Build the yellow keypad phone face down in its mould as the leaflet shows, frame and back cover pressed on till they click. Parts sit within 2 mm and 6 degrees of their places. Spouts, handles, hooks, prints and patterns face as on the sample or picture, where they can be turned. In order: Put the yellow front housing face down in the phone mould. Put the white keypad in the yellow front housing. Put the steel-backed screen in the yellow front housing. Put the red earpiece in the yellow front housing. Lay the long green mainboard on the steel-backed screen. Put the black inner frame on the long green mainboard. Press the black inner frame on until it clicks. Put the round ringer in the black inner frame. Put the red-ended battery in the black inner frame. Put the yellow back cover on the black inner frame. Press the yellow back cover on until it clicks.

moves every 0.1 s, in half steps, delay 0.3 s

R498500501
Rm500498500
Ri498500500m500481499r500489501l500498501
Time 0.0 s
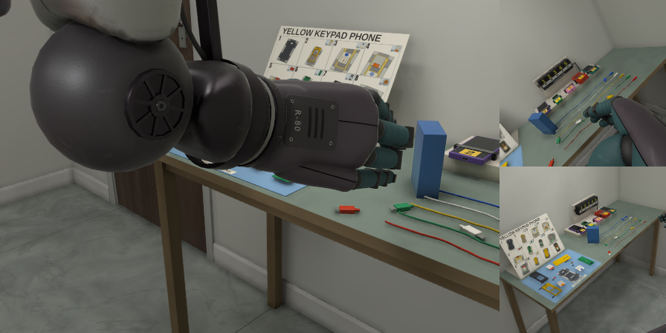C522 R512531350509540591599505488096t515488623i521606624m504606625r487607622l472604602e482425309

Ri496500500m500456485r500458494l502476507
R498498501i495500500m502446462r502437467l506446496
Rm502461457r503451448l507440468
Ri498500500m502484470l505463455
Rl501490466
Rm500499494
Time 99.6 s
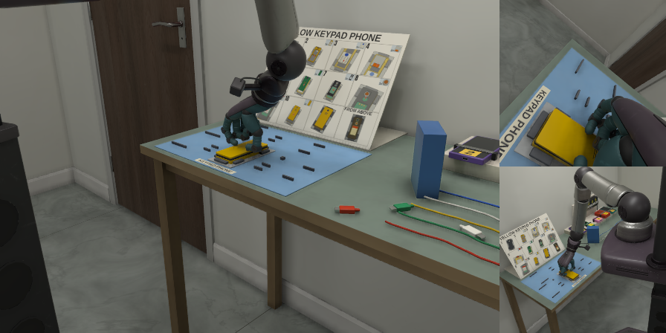C522 R491588492500600500432500573015t517526604i517569605m507543574r490540566l479539559e496452457

R499478498t500491503i499508503m500500502r500500502l500500502
R498486497i498510504m500500502r500501504
Rm499501505
Rr500500502l500500501
Rm500500502l500500501
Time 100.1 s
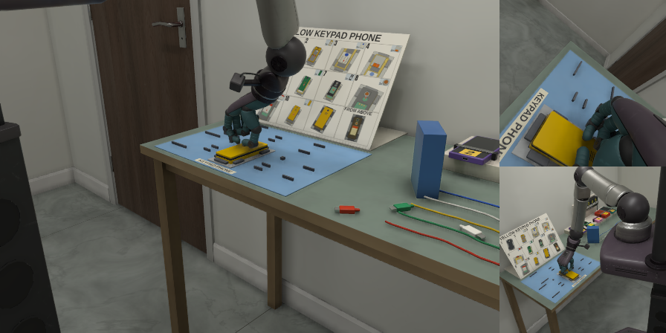C522 R491586492500600500432500573008t518530605i518565606m507543571r490540564l479539557e496449457

hold
R499494498
R499486498
R498472497502502499500t498488503i498511503
R492454493504506495500t498484512i498520516
R486438488508514491500t499478516i499532515
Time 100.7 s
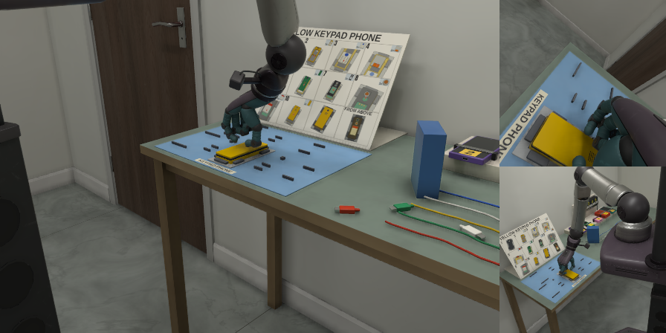C522 R491585492500600500432500573016t517525606i517570608m506543574r490540566l479539560e496448457

R477426480512524486500t499474512i500524508e513424409
R470422470514530482500t500479505e521432363
R462422464513534480500t499489500e523454313
R458436462511532481500t500497499e520506267
R460450465509528485500
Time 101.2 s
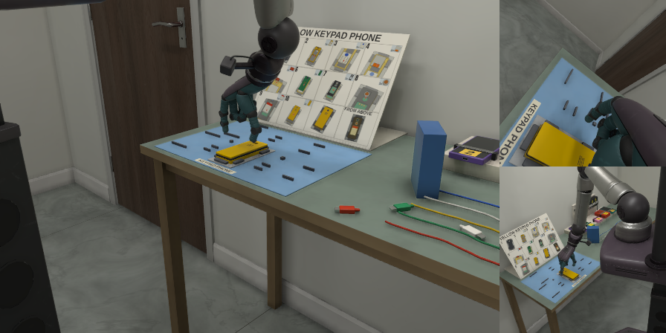C522 R489574490506600505439500579064t515494624i515604624m506543574r490540566l479539560e497436444

R458466469507522490500
R469468473507520487500
R475474474508524481500e399718257
R485480477507530477500e381704319
R488490481507530480500e389666381
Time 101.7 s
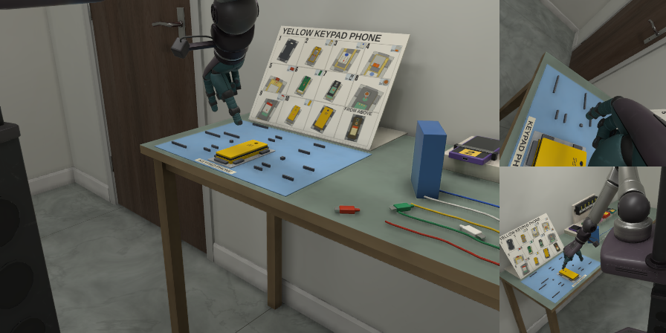C522 R481563483518598509457500590071t515488623i515605624m506543574r490540566l479539560e497452391

R491496489505524484500
R495498494
hold
hold
hold
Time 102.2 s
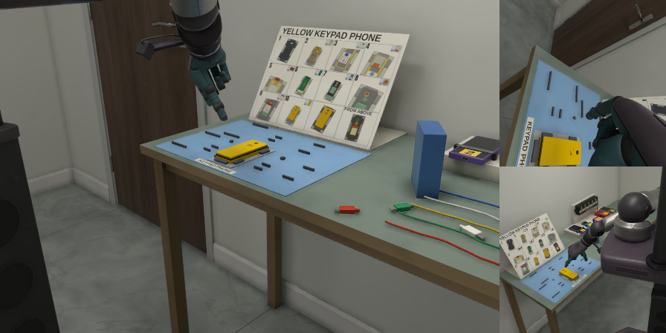C522 R479560479532594509474500596071t515488623i515605624m506543574r490540566l479539560e477484365

hold
hold
hold
R497502502
hold
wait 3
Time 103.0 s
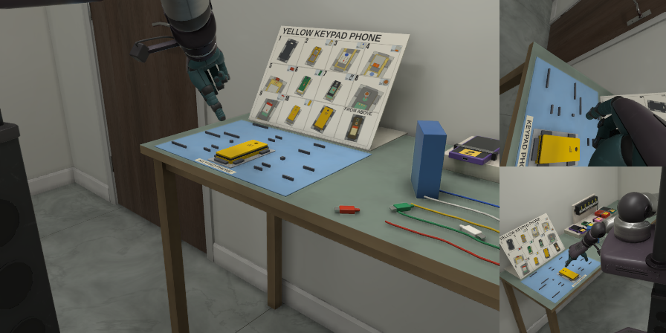C522 R478560479533594509475500597071t515488623i515605624m506543574r490540566l479539560e477485365

hold
hold
hold
hold
hold
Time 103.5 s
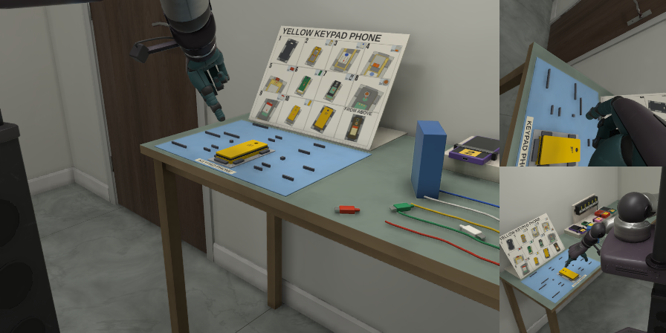C522 R478560479533594509475500597071t515488623i515605624m506543574r490540566l479539560e477485365

hold
hold
hold
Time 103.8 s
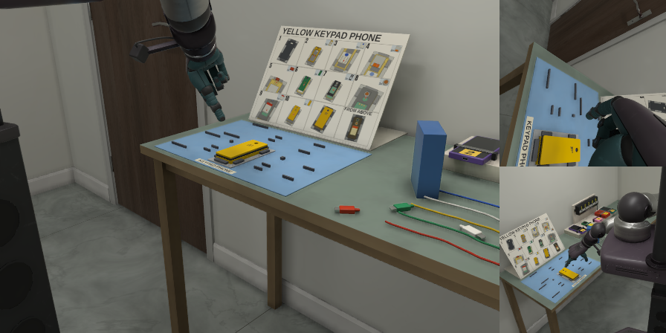C522 R478560479533594509475500597071t515488623i515605624m506543574r490540566l479539560e477485365

hold
hold
hold
hold
hold
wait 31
done
